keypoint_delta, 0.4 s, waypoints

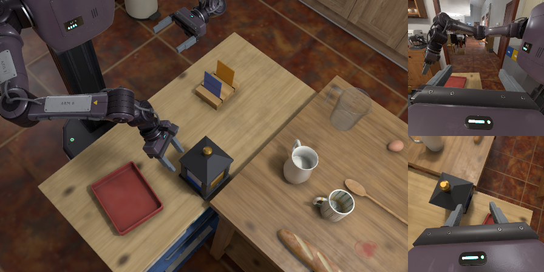R -39 1083 502, 48 84 -26, -35 -10 -93, 62. L -74 954 874, -74 7 -67, -67 6 74, 110. Base. Camera 1353, 4 88 47, 100 -5 0

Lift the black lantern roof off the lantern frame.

R581496552494501503491516525 L500500500501500501501500501 B500500500
